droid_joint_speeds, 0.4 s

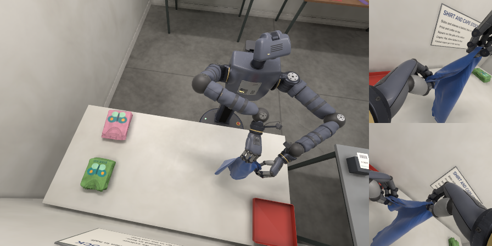R joints 128 17 -107 99 66 -75 80, 599 -20 462, 36 -14 -92, 93 7 35, 0, tips 16 44 123, 21 58 125, 4 57 125, -13 53 122, -27 55 110. L joints 89 50 -90 101 79 -22 70, 616 63 349, 4 -81 -59, -99 6 -14, 0, tips 16 -43 122, 21 -57 125, 4 -58 124, -12 -55 122, -28 -56 109. Torso joints 728. Base. Camera 843 -304 1298, -41 -7 -91, -17 99 1

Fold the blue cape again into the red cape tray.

[-0.06, 0.00, 0.04, 0.00, -0.11, 0.23, -0.19, 1.00, 0.000, 0.000, 0.000, 0.000, 0.000, 0.000, 0.000, 0.000, 0.000, 0.000, 0.000, 0.000, 0.000, 0.000, 0.000, -0.16, 0.01, 0.39, -0.42, 1.30, -0.50, -1.73, 1.00, 0.000, 0.000, 0.000, 0.000, 0.000, 0.000, 0.000, 0.000, 0.000, 0.000, 0.000, 0.000, 0.000, 0.000, 0.000, 0.000, 0.000, 0.000, 0.000]
